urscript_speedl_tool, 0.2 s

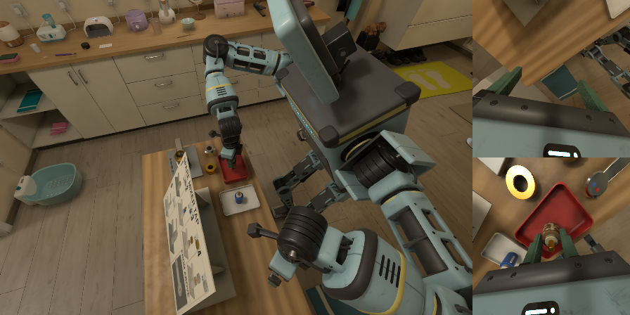R -41 757 552, 0 100 1, 29 -1 96, 34. L 103 586 120, 0 100 0, 57 0 82, 110. Base. Camera 825, -2 80 60, 100 3 0

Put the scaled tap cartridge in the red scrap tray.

speedl(in_tool([0.002, 0.000, 0.079, 0.00, 0.00, 0.00]), a=5) # right
rq_move(203) # right
speedl(in_tool([0.000, 0.000, 0.000, 0.00, 0.00, 0.00]), a=5) # left
rq_move(0) # left
set_base([0.000, 0.000, 0.00])
